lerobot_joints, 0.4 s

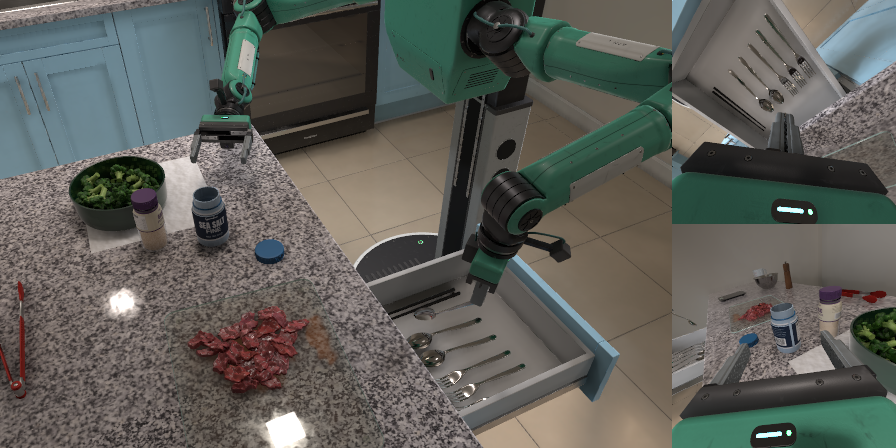R joints 69 33 -90 95 -61 -2 -48, 668 50 247, 46 87 -15, 88 -47 0, 100. L joints 42 104 -57 103 -78 71 127, 395 639 241, 6 -8 -100, 80 60 0, 2. Torso joints 692. Camera 914 1174 994, -33 -69 -64, -90 43 0
{"right_j1.pos": 68.7, "right_j2.pos": 33.1, "right_j3.pos": -90.3, "right_j4.pos": 95.3, "right_j5.pos": -61.1, "right_j6.pos": -2.4, "right_j7.pos": -47.7, "right_grip.pos": 91, "left_j1.pos": 42.4, "left_j2.pos": 104.4, "left_j3.pos": -56.5, "left_j4.pos": 103.4, "left_j5.pos": -78.0, "left_j6.pos": 71.5, "left_j7.pos": 127.1, "left_grip.pos": 1, "t1.pos": 691.7}

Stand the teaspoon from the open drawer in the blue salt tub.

{"right_j1.pos": 68.7, "right_j2.pos": 33.1, "right_j3.pos": -90.2, "right_j4.pos": 95.3, "right_j5.pos": -61.1, "right_j6.pos": -2.4, "right_j7.pos": -47.7, "right_grip.pos": 91, "left_j1.pos": 45.5, "left_j2.pos": 87.1, "left_j3.pos": -39.7, "left_j4.pos": 105.7, "left_j5.pos": -95.6, "left_j6.pos": 98.8, "left_j7.pos": 117.7, "left_grip.pos": 2, "t1.pos": 691.7}
